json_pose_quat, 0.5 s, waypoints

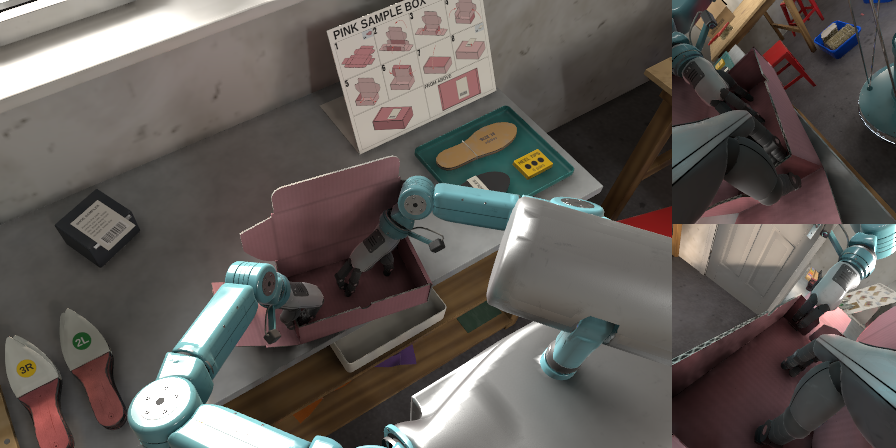R 483 -39 797, -6 2 -100, 10 99 2, 79, tips 12 2 125, 21 96 127, 4 94 125. L 469 130 807, 1 15 -99, 1 99 15, 0, tips 14 -31 123, 20 -41 122, 6 -44 122. Base. Camera -29 344 1931, 49 -29 -82, -51 -86 0
{"right": {"position": [0.483, -0.039, 0.797], "rotation": [0.031, -0.050, -0.998, -0.010], "gripper": 0.079, "thumb": [0.012, 0.002, 0.125], "index": [0.021, 0.096, 0.127], "middle": [0.004, 0.094, 0.125]}, "left": {"position": [0.469, 0.130, 0.807], "rotation": [0.007, 0.005, 0.997, 0.076], "gripper": 0.000, "thumb": [0.014, -0.031, 0.123], "index": [0.020, -0.041, 0.122], "middle": [0.006, -0.044, 0.122]}, "base": [0.000, 0.000, 0.000]}

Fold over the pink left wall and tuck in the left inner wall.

{"right": {"position": [0.481, -0.041, 0.788], "rotation": [0.036, -0.051, -0.998, -0.012], "gripper": 0.084, "thumb": [0.015, -0.002, 0.124], "index": [0.022, 0.101, 0.125], "middle": [0.004, 0.096, 0.125]}, "left": {"position": [0.468, 0.132, 0.808], "rotation": [-0.002, 0.006, 1.000, -0.018], "thumb": [0.018, -0.060, 0.111], "index": [0.019, -0.030, 0.115], "middle": [0.005, -0.039, 0.119]}}
